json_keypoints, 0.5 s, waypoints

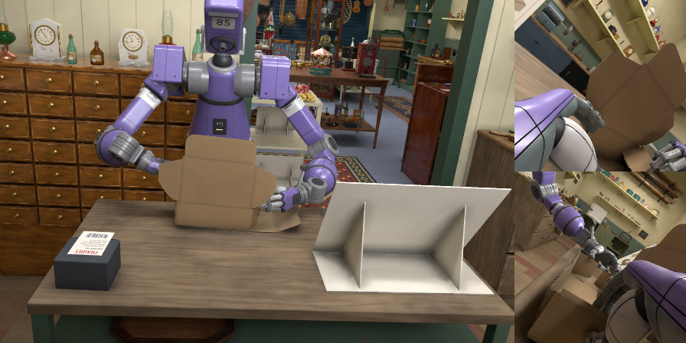R 457 -100 76, 1 36 -93, 5 93 36, 28, tips 15 27 124, 23 70 125, 6 71 124, -10 40 60. L 460 127 79, -3 -100 -8, -100 4 -8, 68, tips 19 -7 125, 24 -89 126, 8 -90 126, -10 -41 65. Base. Camera 1776 22 630, -94 7 -33, 5 100 7
{"right": {"points": [455.6, -143.5, 188.3, 456.0, -122.8, 67.6, 458.3, -77.7, 85.1], "thumb": [14.9, 26.9, 123.7], "index": [23.2, 69.9, 124.7], "middle": [6.1, 70.8, 123.9], "ring": [-9.9, 40.1, 60.4]}, "left": {"points": [464.7, 246.1, 88.9, 416.5, 128.4, 75.4, 504.4, 124.7, 82.4], "thumb": [19.2, -6.6, 125.1], "index": [23.6, -89.3, 125.7], "middle": [7.9, -90.4, 125.7], "ring": [-10.0, -40.6, 65.1]}, "base": [0.0, 0.0, 0.000]}

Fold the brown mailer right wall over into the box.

{"right": {"points": [454.7, -173.4, 168.0, 456.3, -125.0, 55.0, 458.8, -81.8, 86.1], "thumb": [15.1, 24.3, 123.9], "index": [22.8, 72.5, 124.9], "middle": [6.1, 73.4, 123.6], "ring": [-9.9, 40.1, 62.4]}, "left": {"points": [464.1, 245.5, 85.2, 415.2, 127.9, 71.5, 504.4, 124.1, 78.0], "thumb": [15.3, -4.8, 124.8], "index": [23.6, -89.2, 125.7], "middle": [5.9, -89.3, 125.3], "ring": [-10.0, -40.6, 65.2]}, "base": [0.0, 0.1, 0.000]}
